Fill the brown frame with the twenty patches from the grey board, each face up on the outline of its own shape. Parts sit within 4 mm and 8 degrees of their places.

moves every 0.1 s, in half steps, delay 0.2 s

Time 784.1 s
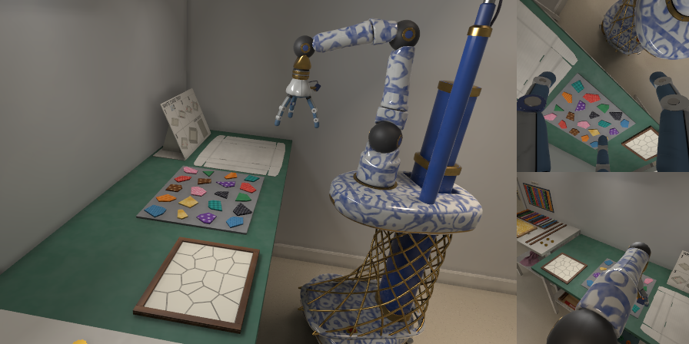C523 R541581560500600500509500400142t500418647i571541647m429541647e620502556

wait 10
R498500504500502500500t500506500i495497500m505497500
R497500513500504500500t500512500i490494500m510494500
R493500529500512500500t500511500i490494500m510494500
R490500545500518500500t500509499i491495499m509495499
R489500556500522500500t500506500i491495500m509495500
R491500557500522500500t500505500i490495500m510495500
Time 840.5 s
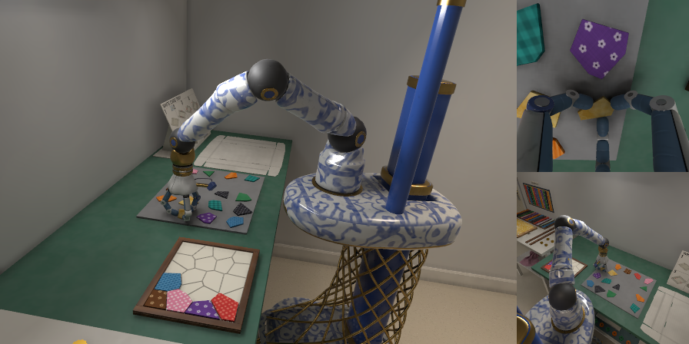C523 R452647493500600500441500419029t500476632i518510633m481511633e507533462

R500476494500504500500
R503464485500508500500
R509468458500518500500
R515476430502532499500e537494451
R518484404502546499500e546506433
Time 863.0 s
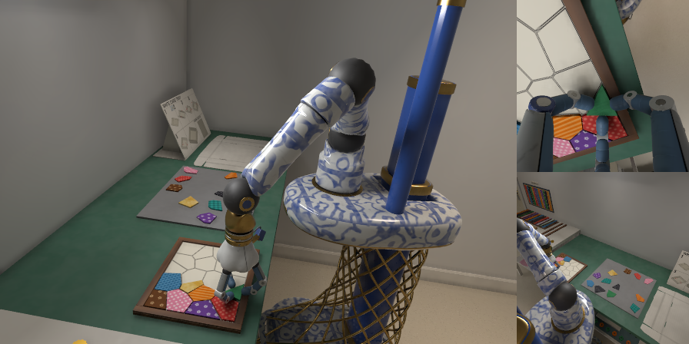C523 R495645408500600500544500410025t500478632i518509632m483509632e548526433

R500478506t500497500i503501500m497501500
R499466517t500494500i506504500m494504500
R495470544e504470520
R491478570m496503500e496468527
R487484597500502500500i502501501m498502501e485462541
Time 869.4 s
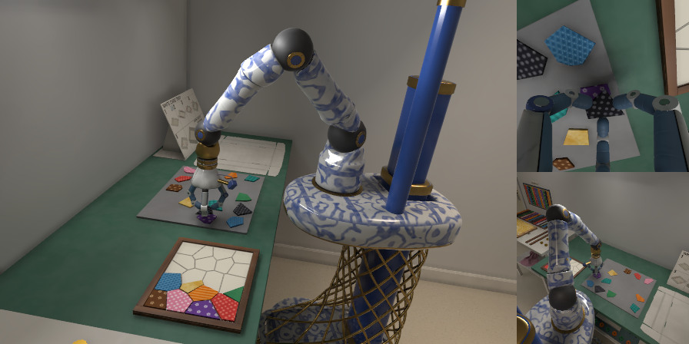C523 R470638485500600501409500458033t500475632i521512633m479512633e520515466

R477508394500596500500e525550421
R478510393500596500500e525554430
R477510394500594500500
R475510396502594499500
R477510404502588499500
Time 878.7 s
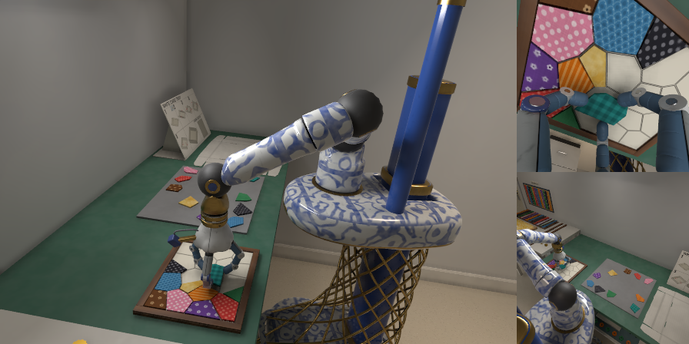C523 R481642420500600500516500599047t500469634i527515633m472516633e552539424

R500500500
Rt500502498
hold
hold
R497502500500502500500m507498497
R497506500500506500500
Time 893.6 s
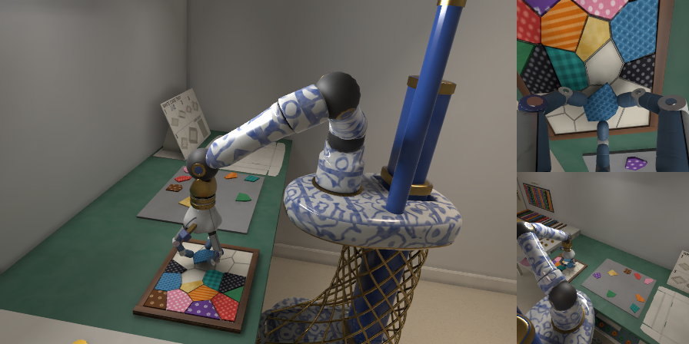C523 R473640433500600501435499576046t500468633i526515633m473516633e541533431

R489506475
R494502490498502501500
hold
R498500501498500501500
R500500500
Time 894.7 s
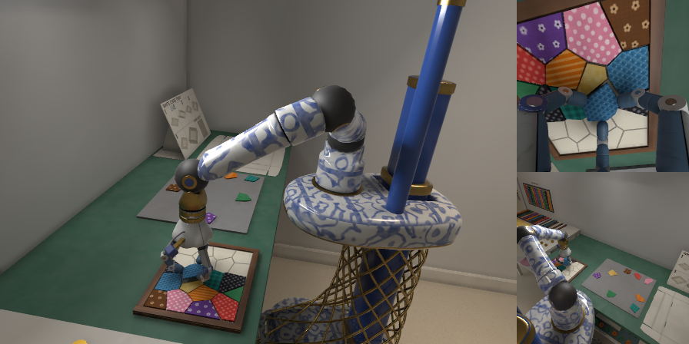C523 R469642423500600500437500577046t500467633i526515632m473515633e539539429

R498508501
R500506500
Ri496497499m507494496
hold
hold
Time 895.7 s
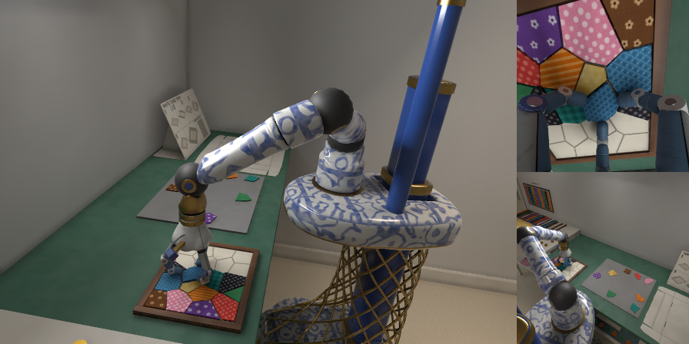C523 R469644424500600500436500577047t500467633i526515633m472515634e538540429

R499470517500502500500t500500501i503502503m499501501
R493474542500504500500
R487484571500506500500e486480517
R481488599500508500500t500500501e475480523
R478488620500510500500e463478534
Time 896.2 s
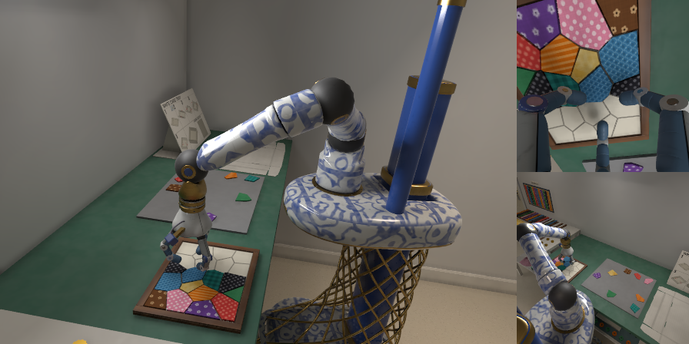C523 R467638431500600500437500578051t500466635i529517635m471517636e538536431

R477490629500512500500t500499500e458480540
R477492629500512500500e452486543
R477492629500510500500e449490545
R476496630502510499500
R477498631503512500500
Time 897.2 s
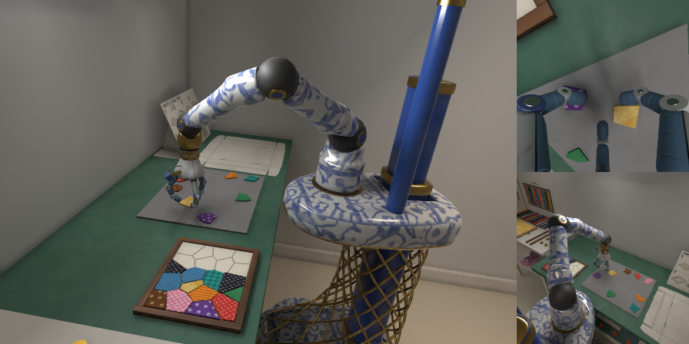C523 R456636501500600499454501589052t500466635i529517635m471517636e512530457

R479512630501510502500
R479512630501510502500
R479512630500512500500e458542590
R479514630500512500500e465548592
R479514630501510502500e473548598
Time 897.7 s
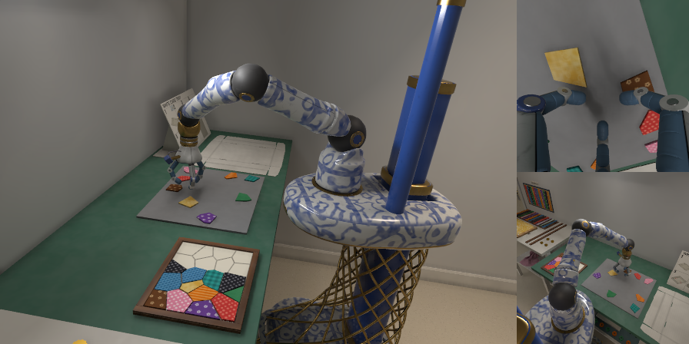C523 R450638538500600499464501593052t500466635i529517635m471517636e497538480

R480510626501510502500e483546601
R482508612501510502500e492544596
R483508595501508502500e498544585
R488506573503506503500
R490504550503504503500
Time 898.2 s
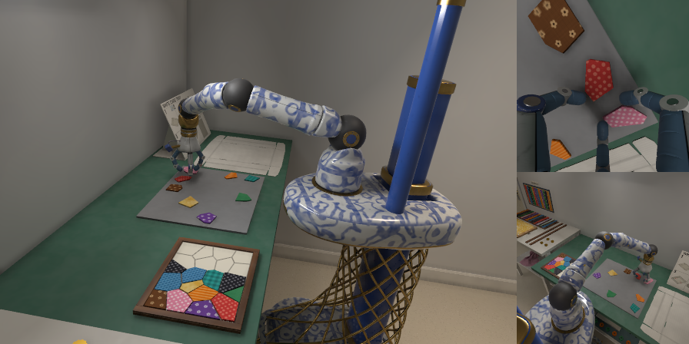C523 R444642571501600499474501596052t500466635i529517635m471517636e490552508

R493502526501504502500
R497500513
hold
hold
hold
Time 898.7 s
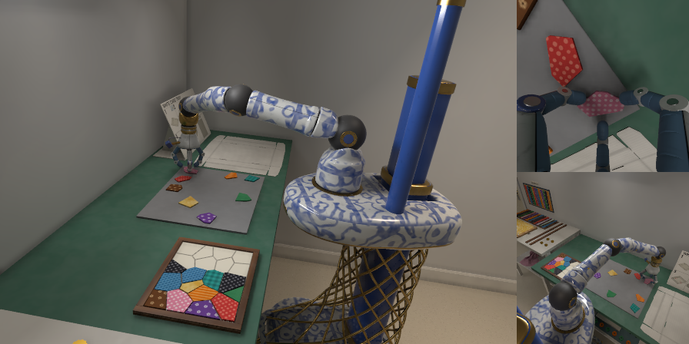C523 R443643581501600500477500597052t500466635i529517635m471517636e491558520

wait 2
R500506500t500501499i500500499m500500499
R501514502
R501516502
R500514500
R500510500
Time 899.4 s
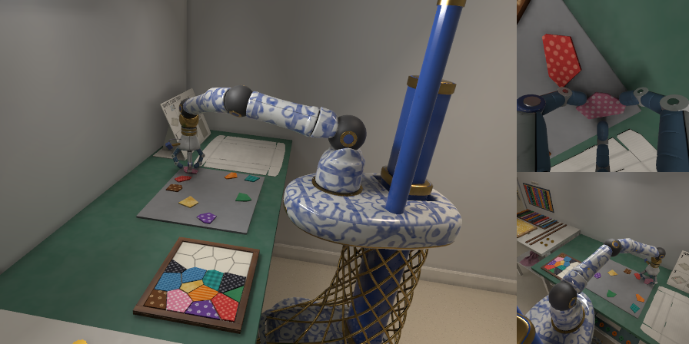C523 R443645581500600500477500597051t500467634i529517634m471517635e491559520

R500506500
R500504500498500501500
hold
hold
Rm500501501
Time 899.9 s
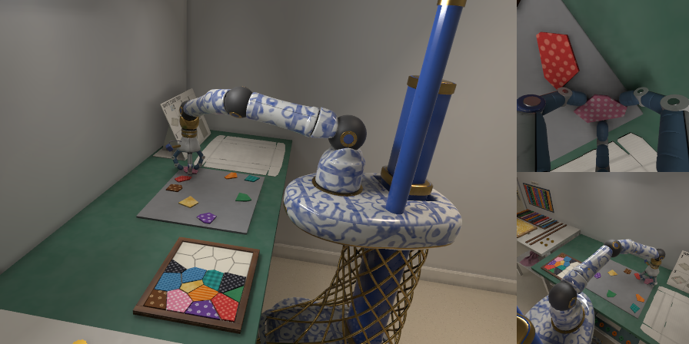C523 R443646582500600500477500597051t500467634i529517634m471516634e491560520

Rt500502499i497498499m503499499
Rt500505499i495497499m505498499
hold
R500502497t500503499m505498499
Rt500497501m501499500
Rt500499500i496498498m503497498
Rt500501499i495497497m505497497
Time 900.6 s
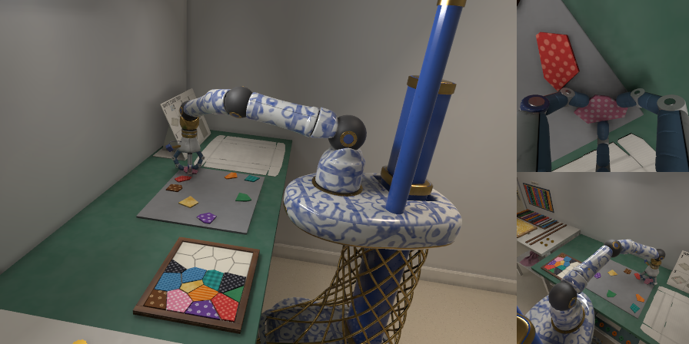C523 R443647581500600500477500597043t500470633i525515633m475515633e491560520

hold
Rt500503499i494497498m506498498
Rm506497498
hold
R500496500t500504498i494497497
R500490500
R500478494500496500500m507497497
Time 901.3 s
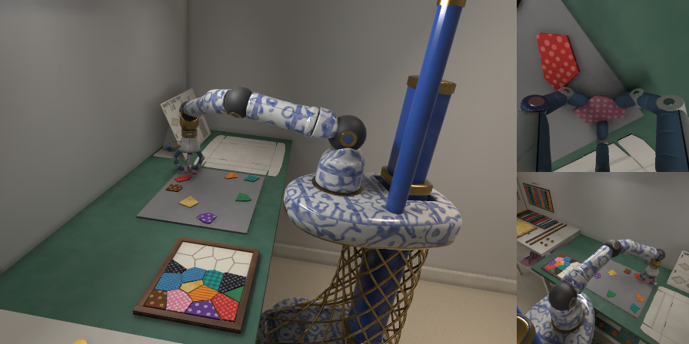C523 R443647581500600500477500597043t500469633i524513633m475514632e491560520

R501468483500490500500
R505472456500474500500
R511482429500456500500e499456428
R515486399501438502500e502446409
R516488379501426502500e512440402
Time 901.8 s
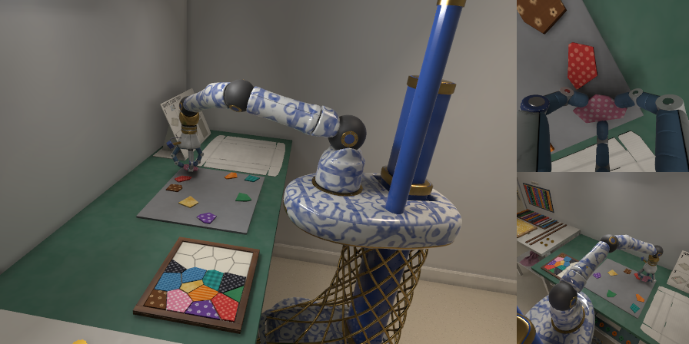C523 R444641574500600499463500593042t500469633i524513632m474514633e491554515

R519488370500422500500
R519490367499420498500t500503499i494499498
R519492367502418499500
R518496365500418500500e538454424
R518498365499420498500e539462431
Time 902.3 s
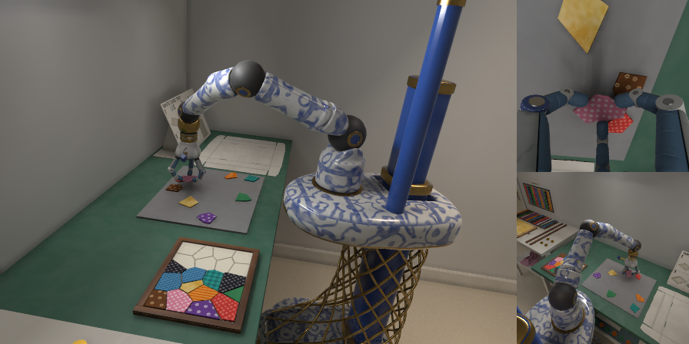C523 R449638540499600500411499545042t500469633i524513632m474514633e495537490

R519498370499420498500e541466440
R519500370500420500500
R517504368500420500500
R517506368499420498500
R520506368497420500500e535486458
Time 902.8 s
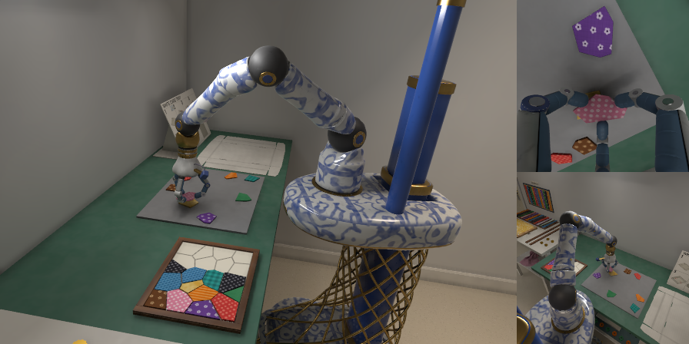C523 R454638503499600500405500469042t500469633i524513633m474514633e507526471

R519506370498420501500e534492456
R519508370498422501500e529496460
R520508371497422500500e524500464
R518506375499424498500
R516506388500432500500
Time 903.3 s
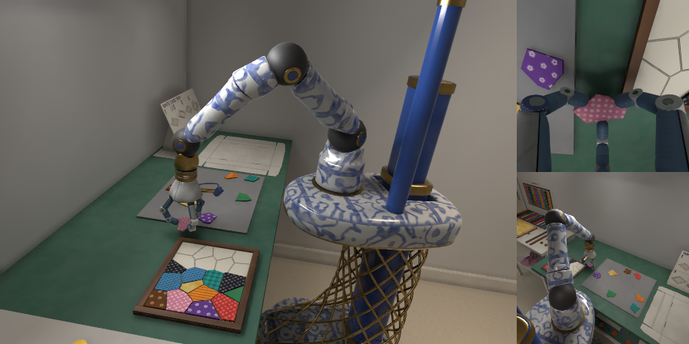C523 R459640467500600500455500411042t500469633i524513633m474514633e517522459

R516506403498442501500i494500498
R512504427498456501500
R507502450498470501500
R504500473497482500500
R502500490
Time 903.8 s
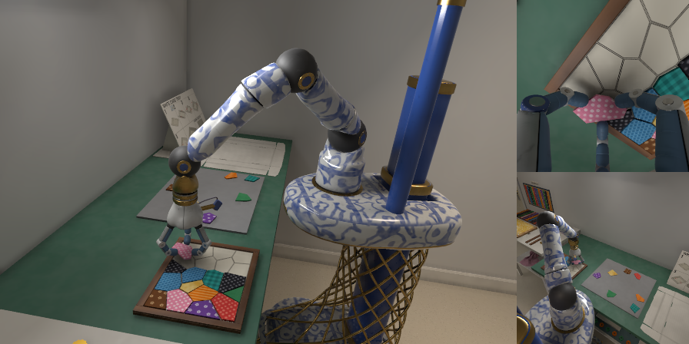C523 R462642440500600500509500400042t500470633i524513633m474514633e521524451

R500500497500498500500
hold
hold
hold
hold
R504504502500494500500
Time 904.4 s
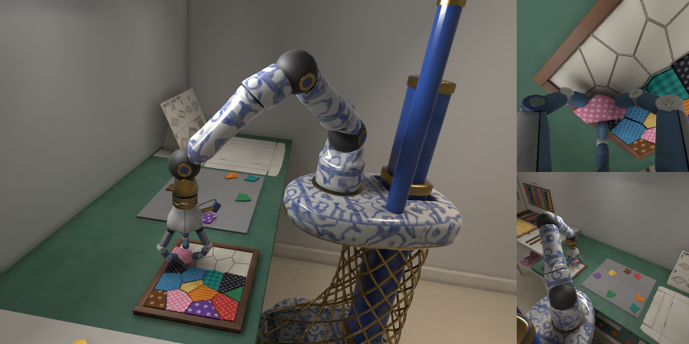C523 R463642437500600500515500401042t500470633i524513633m474514633e522525451

R507510505500488500500
R504512505
R501512502500496500500
R500510500
hold
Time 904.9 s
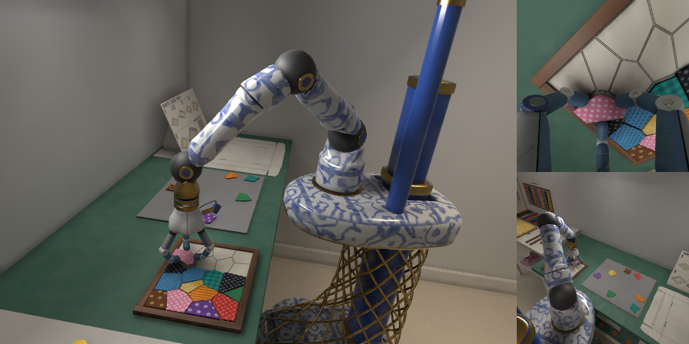C523 R463644438500600500521500402042t500470633i524513633m474514633e521525451

hold
Rt500502500i495500498m508496496
hold
hold
R500502500t500502499i496500499m506497497
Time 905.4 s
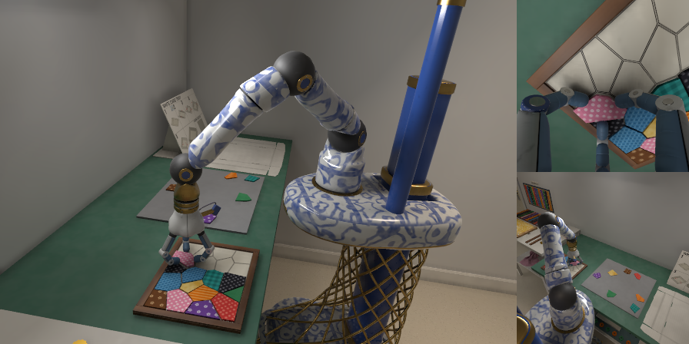C523 R463645438500600500522500402042t500469633i523514633m475514633e520526451

Rt500501499i499500499m502499499e503502495
R501496502t500499500i501500500m499500500
R501488502500502500500t500498502i501501500m499501500
R500472506500506500500t500499501i502501500m498501500
R502460514500514500500t500499501i504502501m498502501
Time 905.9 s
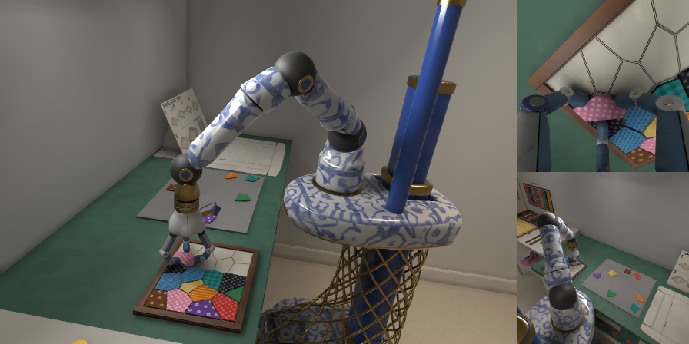C523 R464645438500600500521500402043t500469634i524514632m474514632e521526450

R504462533500534500500t500500499
R508474556500556500500
R510484578502576499500e515480511
R512490592502592499500t500500499e512484508
R514496598502600499500e503488510
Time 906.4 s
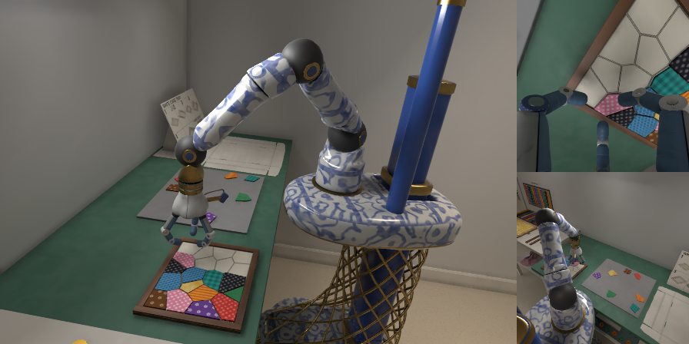C523 R465636448500600499487499401048t500468634i527516633m472516633e524519454

R514502601502602499500e495494512
R513510599500602497500e486502512
R514516598500598497500e481510511
R512520589502588499500
R510520575502576499500
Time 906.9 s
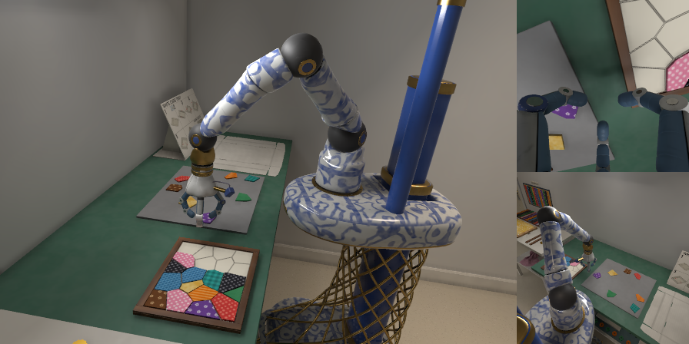C523 R469637475500600499411499455048t500468633i527516633m472516633e524517457

R509516558502558499500
R505514540502540499500
R502508522502522499500
R501504510500508500500
R501502504500502500500
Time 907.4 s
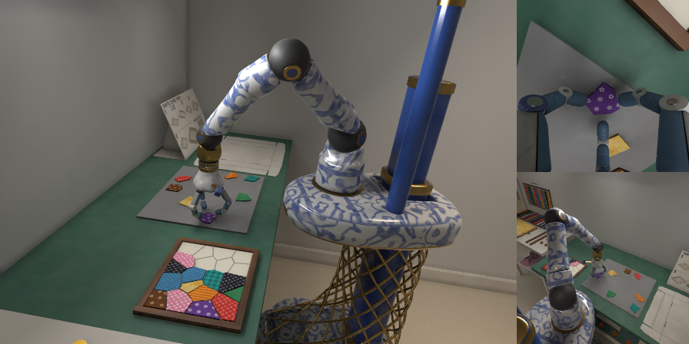C523 R471642492500600500401500511048t500468633i527516633m472516633e518520460

hold
hold
R500500500500500500500
R500500500
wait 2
R499508498t500498502i503502502m498501502
R499516498
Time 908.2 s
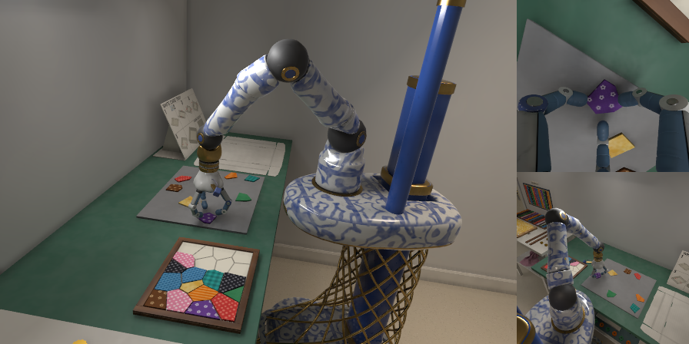C523 R472642492500600500401500514048t500468633i527516633m472516633e517520461

R499518498t500498502i502501502m498501502
R500516500
R498512501
R500506500
hold
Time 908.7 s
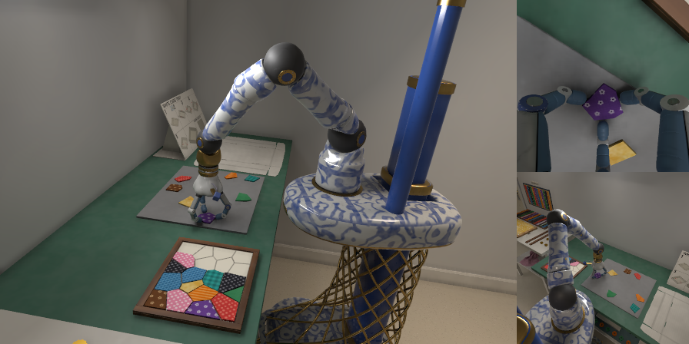C523 R471646492500600500401500514053t500466635i530517636m470517636e515523461

R500504500500500500500m499501501
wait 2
R500506500t500505497i495498497m504498498
hold
R502506499i496498498
Rt500498501i500500499m500500499
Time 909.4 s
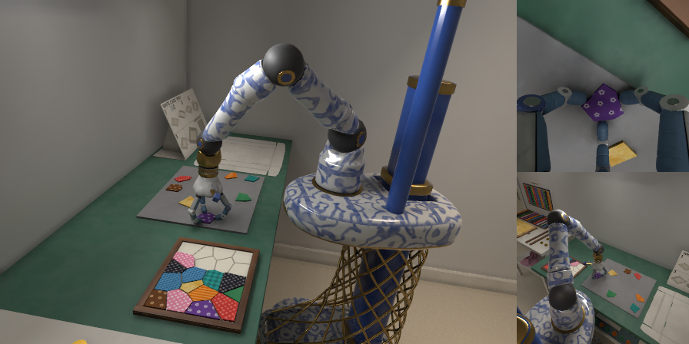C523 R471646492500600500401500514051t500467635i529517635m471516634e515523461

Rt500500501i498498499m503499499
Rt500502500i496497498m504497498
R500498500
R499490498t500503498i496497498m504497498e506498492
R500476494500494500500m504498499
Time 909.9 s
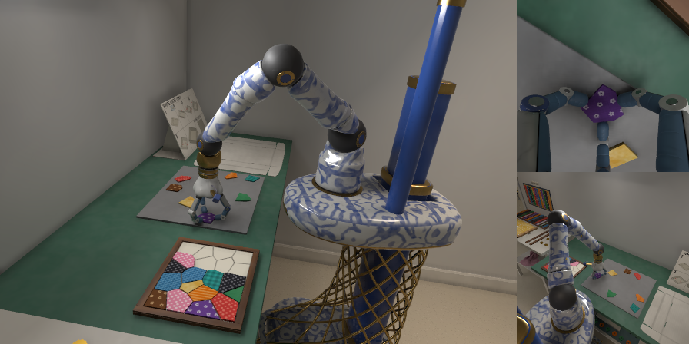C523 R471647492500600500401500514045t500469633i526515633m474515632e515523461

R501466489500486500500t500504498
R502468472500466500500t500504498i496498498m504497498
R504478452500444500500m504497498
R506484432500422500500m504496498
R507488421498406501500e528482490
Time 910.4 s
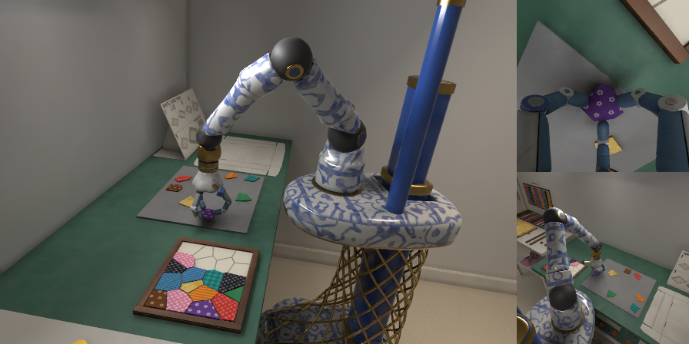C523 R471640488500600500400500494044t500469633i526515632m474515632e519519460

R507492415498398501500e524488488
R508498413498396501500e518492490
R506502414498398501500
R506506414498398501500
R507508415498398501500
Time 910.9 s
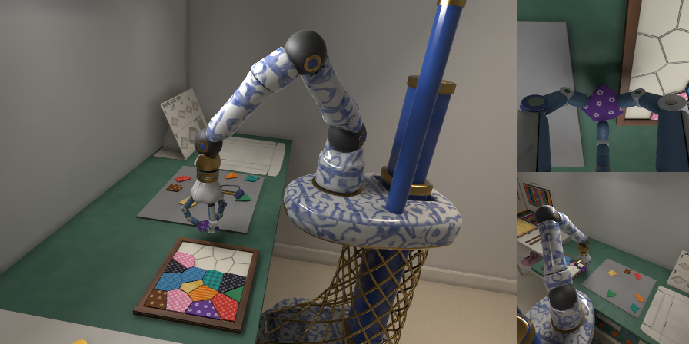C523 R473638465500600500445500416044t500469633i526515632m474515632e526515457

R507510418498402501500
R507510424498412501500e498512486
R506510435498424501500e497514484
R504510449497442500500e497512490
R501508467497460500500e495510494
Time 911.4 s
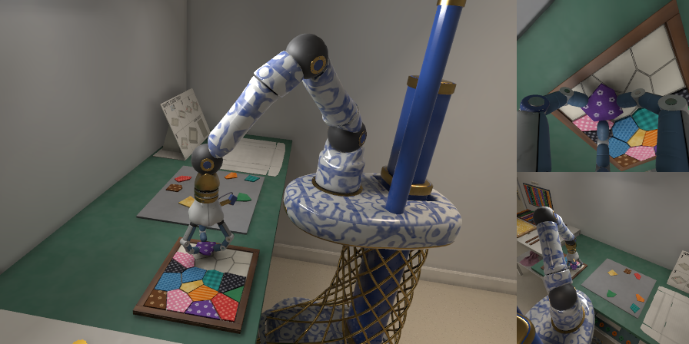C523 R475641442500600500534500406044t500469633i526515632m474515632e527517454

R501504483500478500500e496504498
R501500492500490500500m503495498
hold
R500500500498500501500
Ri497497499
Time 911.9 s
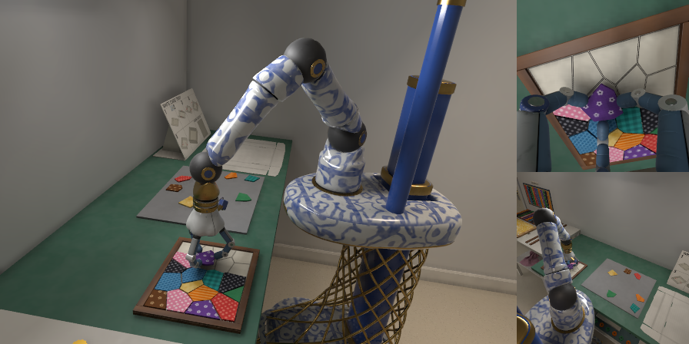C523 R475643435500600500559500419044t500469633i525515632m474515632e526519453

hold
hold
R503504503500504500500
R505508503502508499500
R503510500
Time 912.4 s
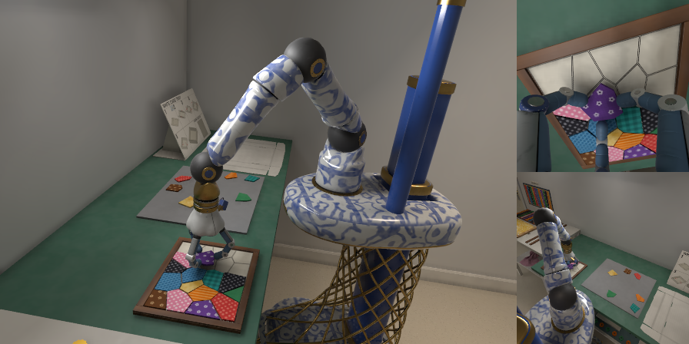C523 R475643435500600499558500419044t500469633i526514632m473514632e526519453

R502510499500502500500
hold
R501502502
hold
hold
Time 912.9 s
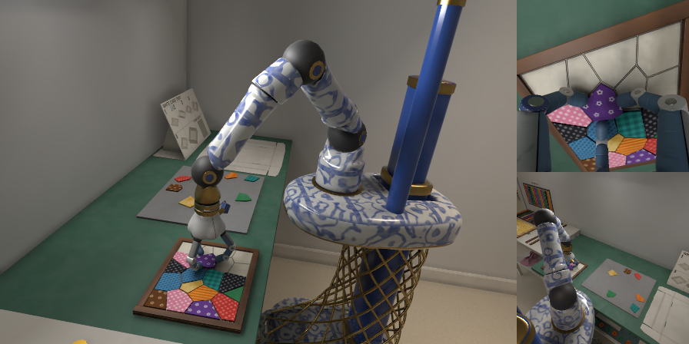C523 R476645436500600500556500417044t500469633i526514632m473513632e525520452

hold
R499500498500502500500t500502499i498499499m502498499
Rt500499500i499500500m501500500
R499496498i501501500m499501500
R498488501t500498502i502501500m498501500
R498476507500502500500i503502502m497502502
R496468517500504500500t500500501
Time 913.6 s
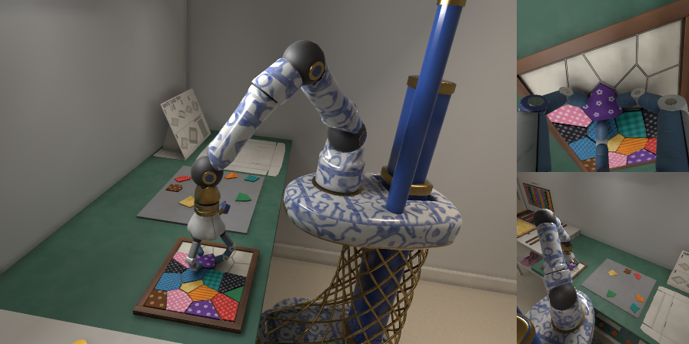C523 R476645435500600500555500416045t500468633i526514633m474514632e525520452

R489470543500510500500m499502501
R479480572500518500500t500500499
R470486598500526500500t500499500m500501500e485486538
R465488618500530500500e479490544
R462490626500530500500
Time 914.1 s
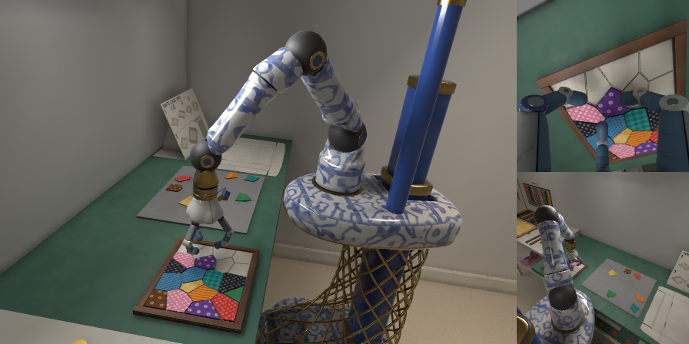C523 R473638445500600499548500412050t500468634i528516634m471516634e526515458

R460492630502532499500
R462494629503532500500
R462498629501532502500e466508550
R463502630500532500500e463516549
R463506630500532500500e460522552
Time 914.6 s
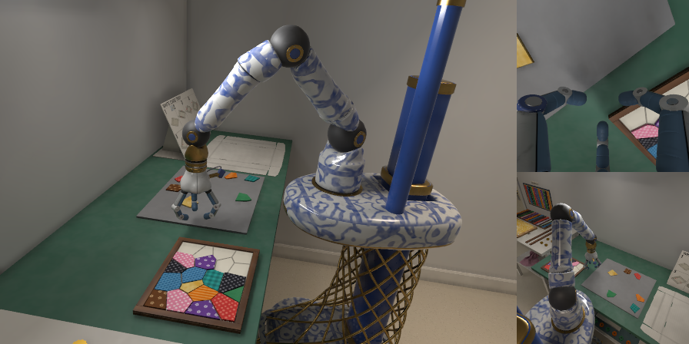C523 R463636480500600500519500402050t500467634i528516634m471516634e518513472

R463508627500532500500
R462510629503532500500
R462514629503532500500
R463514627500532500500
R463514627498532501500e463552565
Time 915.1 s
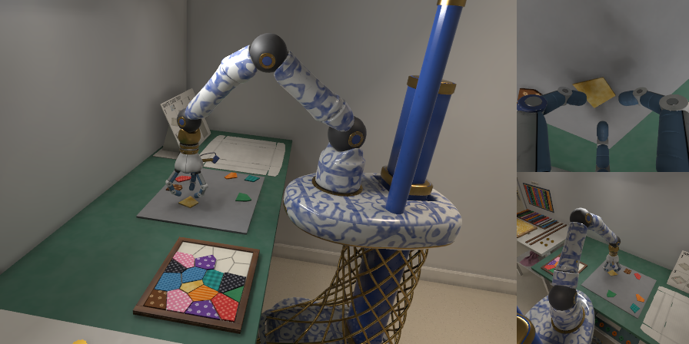C523 R453637516500600500488500401050t500467634i528516634m471516634e506520488

R466514625501532502500
R467514611501528502500
R472512597501524502500
R479508572501518502500
R486506548501512502500
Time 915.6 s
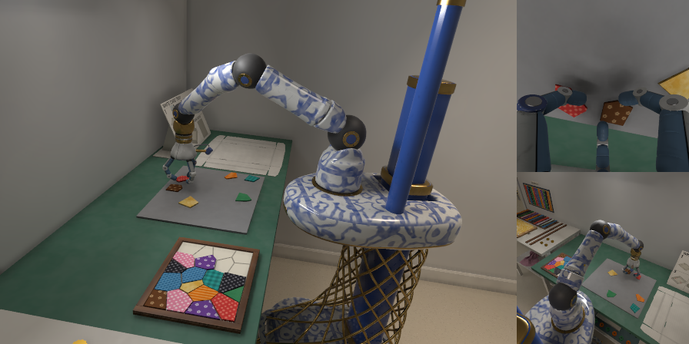C523 R443641550501600500459500409050t500467634i528516634m471516634e496535507

R493502526501506502500
R496500511
R497500503
hold
R500500500
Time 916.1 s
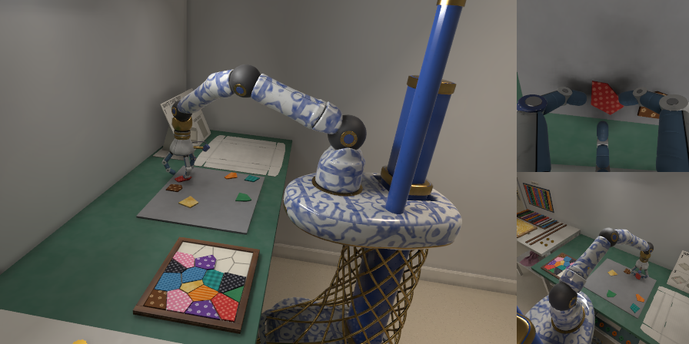C523 R440643562500600500450500413051t500467634i528516634m471516634e494543516

hold
R500500500500502500500
hold
hold
hold
R503506497t500501499i500500499m501500499
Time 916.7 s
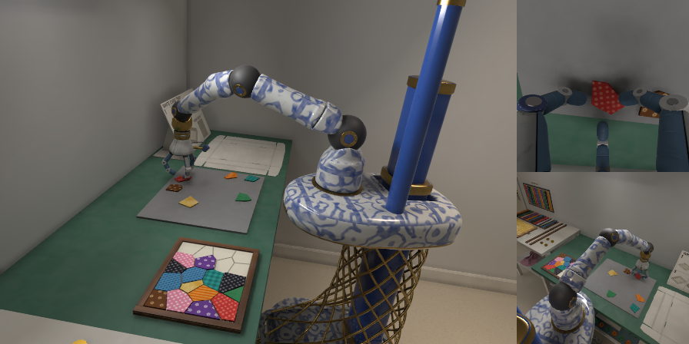C523 R439643563500600500450500414051t500467634i528516634m471516634e494543516

R505514496
R503518497500498500500
R502518499
R500512500
R500506500
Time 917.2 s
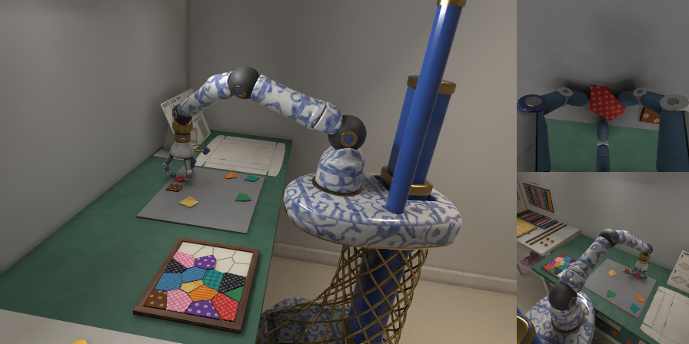C523 R440646562500600500450500413049t500468633i528516634m472516633e494544516

Rt500499501
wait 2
Rt500504500i496498499m504497500
R500504500
Rm504497500
Rt500502500i495497500m505498500
Rt500497501i499500500m501500500
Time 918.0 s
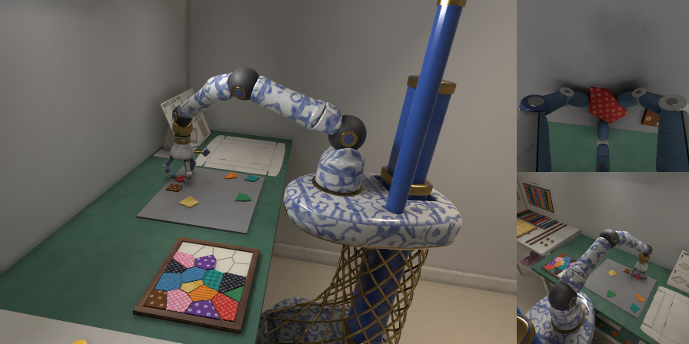C523 R440647562500600500450500413044t500470633i526515633m475515633e493545516

R503502500t500499500i497498498m504498498
R503498500t500501499i495498497m505498497
R502492499
R503478495i495498498e503486487
R507468484500498500500t500502499m506498497e506474479
R514470457500494500500i494498498m506498498e512458464
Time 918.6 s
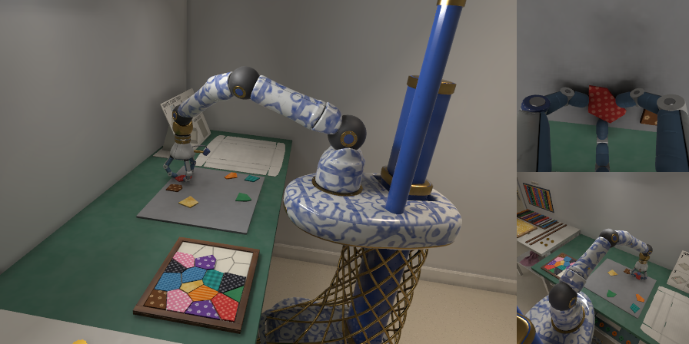C523 R440646562500600500450500413042t500470633i525514632m476513632e494544516

R526480431500492500500e517448449
R537484401500488500500e523440434
R545486382499486498500i494497497e531438425
R548490374499486498500
R547492372500484497500m505499498
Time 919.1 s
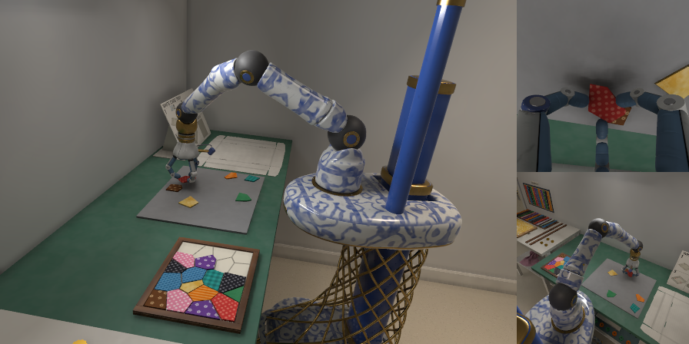C523 R447640543499600500457500410041t500470633i525514633m476512632e498531504

R548494371500484497500
R547496369499484498500e543464430
R548500371499484498500
R548502371500486500500
R548504374500486500500m505500498
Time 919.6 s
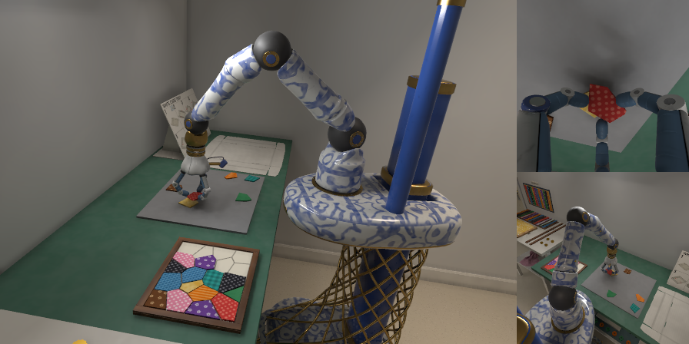C523 R460638508499600500471500404041t500470633i525514633m476512632e509517484

R550506372500484497500e541490437
R550508372500484497500e541496434
R548510371499484498500e541498440
R547510375499484498500e541502443
R548508379499486498500e542506444
